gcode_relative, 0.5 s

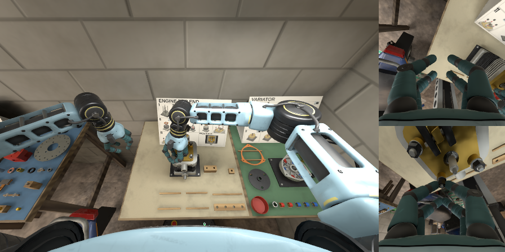R 355 65 1024, -29 17 -94, -51 -86 0, 7, tips 18 -11 130, 19 12 131, -19 7 128, -19 -5 128. L 398 286 1051, -1 0 -100, 43 -90 0, 19, tips 19 18 131, 19 -17 131, -19 -17 131, -19 17 131. Base. Head 0 52. Camera 129 2 1526, 62 0 -79, 0 -100 0

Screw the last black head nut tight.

T1 G91 G1 X15.3 Y3.7 Z-0.4 A-0.1 B-0.2 C-60.4 S0.0
T2 G91 G1 X0.0 Y0.0 Z0.0 A0.0 B0.0 C0.0 S19.6
